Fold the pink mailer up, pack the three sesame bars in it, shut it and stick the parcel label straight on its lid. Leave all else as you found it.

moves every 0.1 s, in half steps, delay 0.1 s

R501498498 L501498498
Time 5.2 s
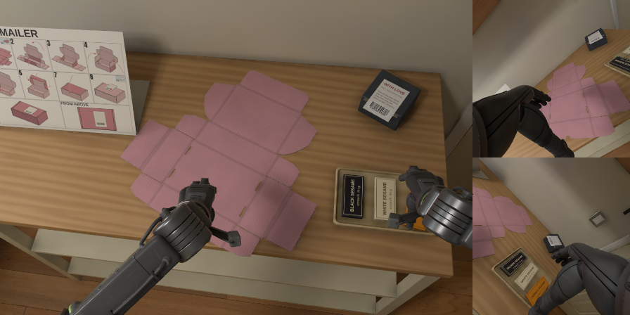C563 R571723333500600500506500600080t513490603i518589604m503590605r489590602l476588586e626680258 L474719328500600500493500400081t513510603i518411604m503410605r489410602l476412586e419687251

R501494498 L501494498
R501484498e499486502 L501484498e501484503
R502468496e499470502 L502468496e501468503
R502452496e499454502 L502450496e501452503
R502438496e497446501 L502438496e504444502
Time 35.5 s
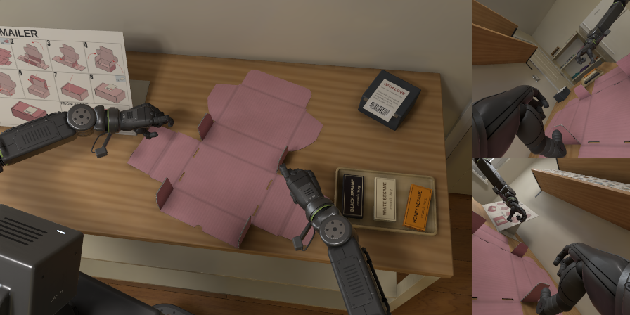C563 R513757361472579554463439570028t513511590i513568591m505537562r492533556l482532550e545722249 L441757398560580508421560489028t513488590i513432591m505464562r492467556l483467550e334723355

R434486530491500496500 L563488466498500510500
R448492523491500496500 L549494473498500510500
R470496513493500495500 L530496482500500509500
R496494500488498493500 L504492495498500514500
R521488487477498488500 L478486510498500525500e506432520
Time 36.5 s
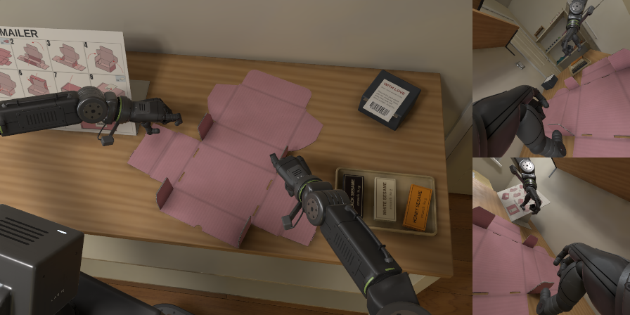C563 R513752361487596526455471585028t513511590i513568591m505537562r491533556l482532550e550689264 L441752399528596504405529487028t513488590i513432591m505464562r492467556l483467550e341699366

R519496491481500489500 L483496510e514480508
Le510490507
R501496498496500498500
hold
hold
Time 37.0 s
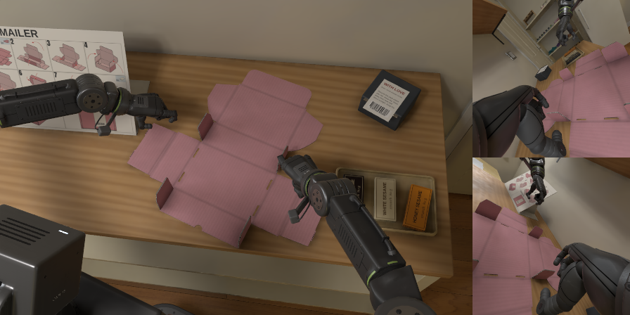C563 R516752360491598517454481587028t513511590i513568591m505537562r492533556l482532550e549687265 L439752400519598502403519487028t513488590i513432591m505464562r492467556l483467550e342696367

L499498497
R491502500498496499500t500497501i499503501 L496504500
R456506511490478493500t500492507i499508508 L475528511
R414512526481460488500t500489512i500510513 L453556523499500502500
R385518544480456485500t500490511e464488622 L433578534
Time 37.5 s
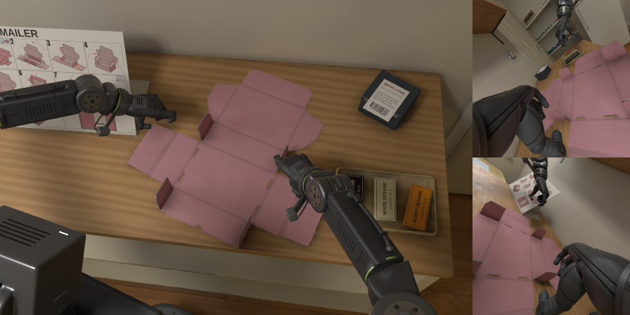C563 R513753360492599513449484584036t513506595i512574596m505537562r492533556l482532550e549687267 L437754401518598502403519487028t513488590i513432591m505464562r492467556l483467550e342697366

R376522555486464487500i501505505e450488633 L427586538
R379524563491474492500i500502501 L427592538501500503500
R385528563494482493500 L434596532
R392534562494486493500 L454600521
R403544556496488494500e430524600 L474596510
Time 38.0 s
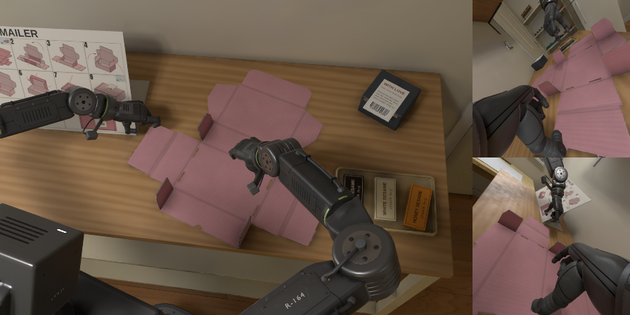C563 R488758373498600502430498571048t513498603i513581604m505537562r492533556l482532550e539686293 L422773409517598502402517487028t513488590i513432591m505464562r492467556l483467550e338706364

R430570539497492497500e442544577 L490570502
R460596522e460558552
R484620506e471578531
R498624499e475584522
R502600496
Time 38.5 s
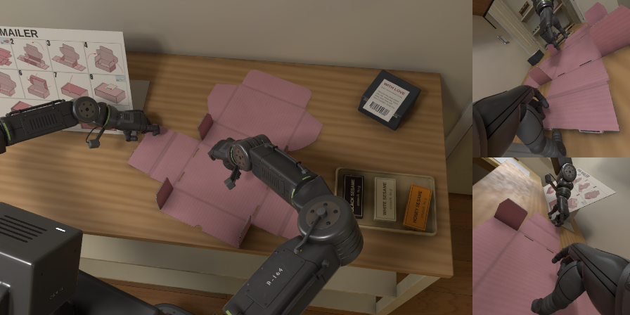C563 R476776380500600499426501568048t513498603i513581604m505537562r492533556l482532550e528695308 L420785410517599502402517487028t513488590i513432591m505464562r492467556l483467550e341713363

R503566497
R503534497
hold
hold
hold
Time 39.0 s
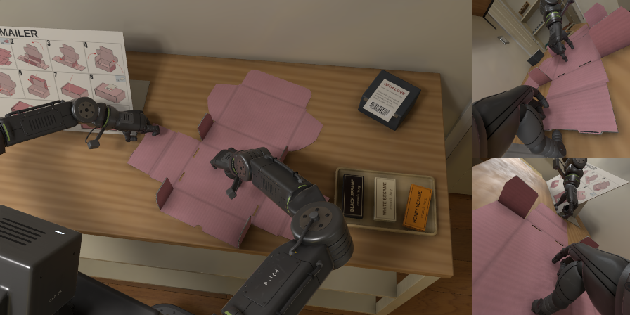C563 R476786380500600500427500568048t512498603i512581604m505537562r492533556l482532550e526704310 L420784410517599502402517487028t513488590i513432591m505464562r492467556l483467550e341713363

hold
hold
Rt500500501i500500501 L503498499
L504498500
hold
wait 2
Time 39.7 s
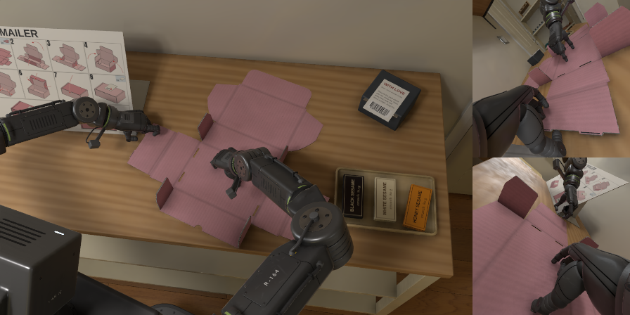C563 R476786380500600500427500568047t513498604i513580605m505537562r492533556l482532550e526704310 L420784410517599502402517487028t513488590i513432591m505464562r492467556l483467550e341713363

L503510499501500498500
L503520497
Ri500501499 L503524497
Rt500499499 L506518496501500498500
L509510495
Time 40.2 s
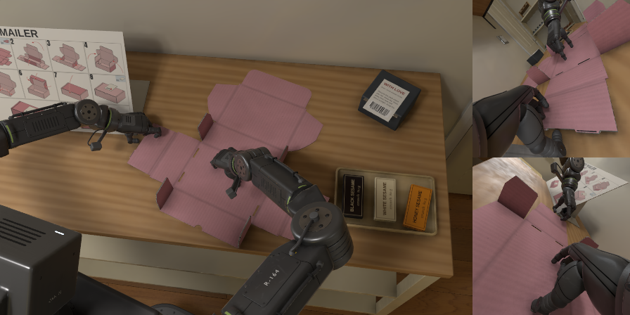C563 R476786380500600500427500568048t513498604i513580605m505537562r492533556l482532550e526704310 L421788410518598503402518487028t513488590i513432591m505464562r492467556l483467550e342715363

Ri499502500 L512502492501500498500
L510492493501500492500
L507480494500500485500
L504470495501500477500t501500500
L506460496503500473500
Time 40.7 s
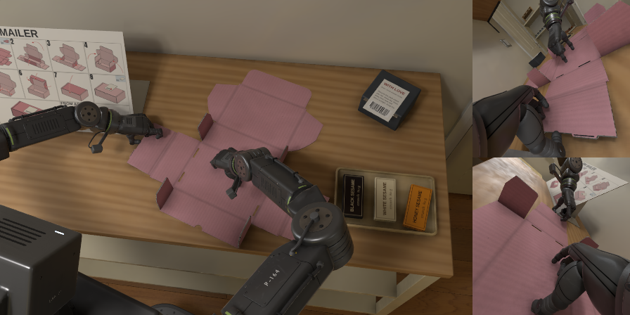C563 R476786380500600501426500568048t513498603i513580604m505537562r492533556l482532550e526704310 L422786409523597503404524487029t512489590i513432591m505464562r492467556l483467550e341717362

L510452493505500467500
L516444489505500463500t502500500
L522438485505500459500
L525432483505500459500t503499500e479538467
R504512495498500499500t500500501 L533430479505500463500e486542468
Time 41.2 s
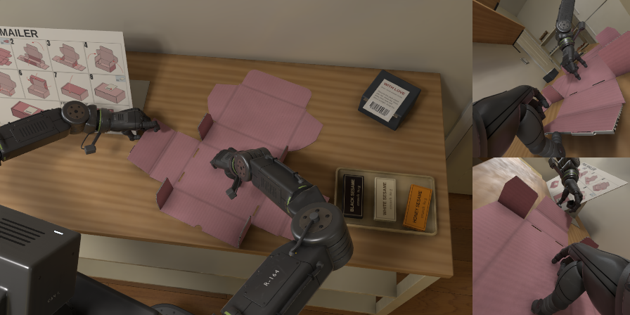C563 R476786380500600501426499568048t512498603i512580604m505537562r492533556l482532550e526704310 L425775407546588506412547489029t512490591i513432591m505464562r492467556l483467550e336721357

L539430476505500469500e492540473
L549432473503500479500e499524487
Ri500503499 L557438470
L563444466
L568452464
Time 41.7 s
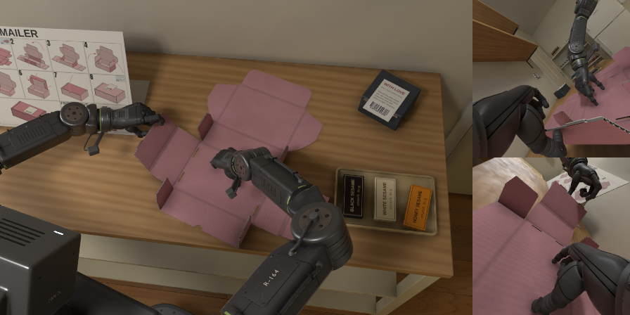C563 R476786380500600500426500568048t513498604i512581604m505537562r492533556l482532550e525704310 L436760402560579508421561490029t514489591i513432591m505464562r492467556l483467550e334725354

Rt501500499 L571462463498500504500
Rt500500499 L573474462499500508500
L570486465498500510500
Rt499500500i501500501 L561492470500500511500
Ri501499501 L542496479499500508500
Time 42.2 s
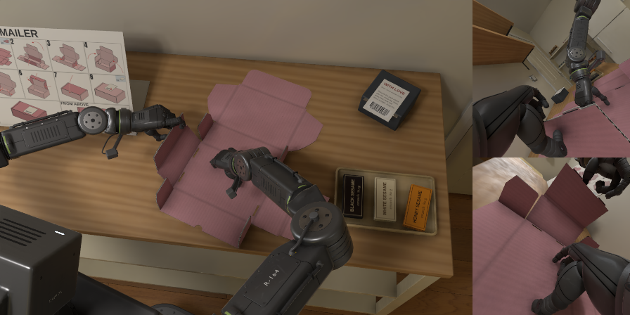C563 R476786380501600500426501568049t513498603i512583604m505537562r492533556l482532550e525704310 L449755395557582507419558489028t514489591i513432591m505464562r492467556l483467550e338720359

L520496489500500511500
Rt498500500 L493492506498500519500t500500499e508440521
Ri500498500 L468484519495500531500e504418521
L450480530494500539500t499500499e494420513
Ri501498501 L442482533494500543500t499500500
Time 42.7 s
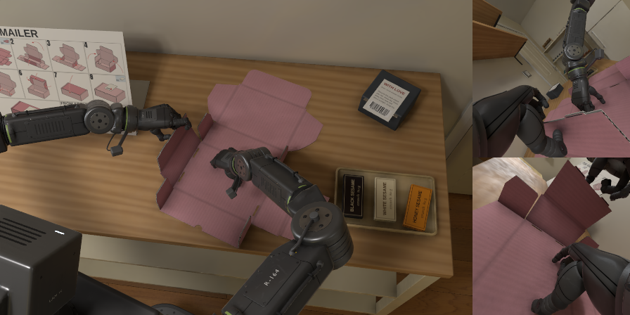C563 R476786380500600500426500568049t513498603i512582604m505537562r492533556l482532550e526704310 L449754395546589506412546489028t514488590i513432591m505464562r492467556l483467550e342709365

L447488531493500545500
Ri501497501 L459492524495500541500t499501500
L476496516497500531500
Rt498501501
Ri501497501
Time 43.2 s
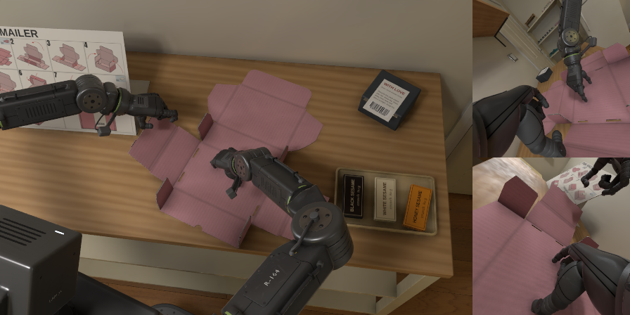C563 R476786380500600500427500568049t513498603i512582604m505537562r492533556l482532550e526704310 L439752401519598503403519487029t513489590i513432591m505464562r492467556l483467550e343698367

hold
Ri501497501
R504512495
R504486495i501496500
R504442495
R504398495e520430489
R505370493t501500500i499502500e521414483
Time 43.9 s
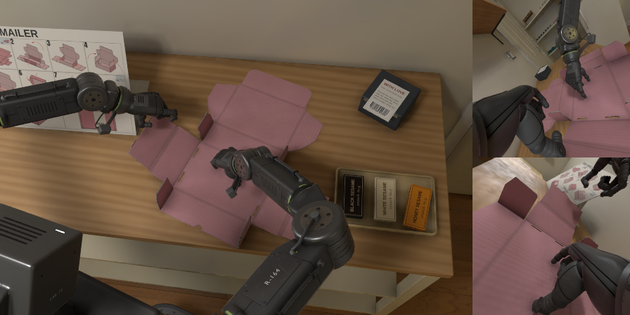C563 R477784380500600500426500568046t511499604i513578605m505537562r492533556l482532550e526702310 L439752401518598502403518487029t512489590i513432591m505464562r492467556l483467550e343698367

R520376480502502501500t502502497i499497493
R545396467503506503500t502508491i500491487
R574424451503510503500t501511487i500490487
R597446438504512506500t500509489i500498494
R612464429506514507500t500502495i500499498e567492387
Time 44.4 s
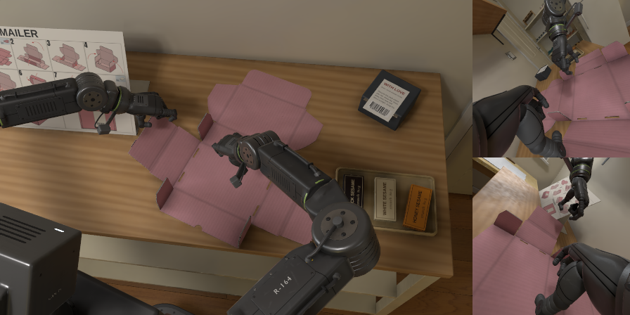C563 R483761376499600502428498570033t513507597i513569594m505537562r492533556l482532550e534687301 L438752401518598503403519487029t512489590i513432591m505464562r492467556l483467550e343697367

R618478425506516507500t500501498 L502498496e504502502
R618500429506518507500t500505500i501492498m500500499r500500499 L519500482499512506500t501505504i499494505e525496513
R615524437506520507500t500501499i500499499m500499500 L550506454499534517500t500510509i499489511
R614550443507522505500i500501500 L585516435500544524500t501512512i500488512
R616564448508522506500m500500501 L609522430501540522500t500507509
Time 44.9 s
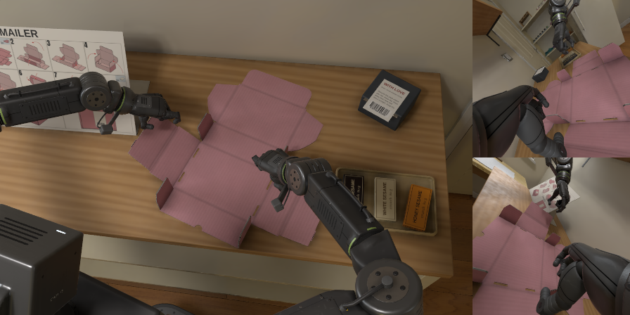C563 R506757362495600507437491577025t513513591i513564591m505537562r492533555l482532550e547688277 L441752398515599501401515494036t513493594i512426597m505464562r492467556l483467550e346697368

R616574450508522506500 L618524434501530518500e627500534
R612582449508524506500 L620528439501522512500t499501502e627502525
R594590456507520503500e503540462 L614530443500516509500i500501500e626506516
R561602470505514502500e496564483 L608540449501514507500e624518506
R532588486 L586556459502510505500
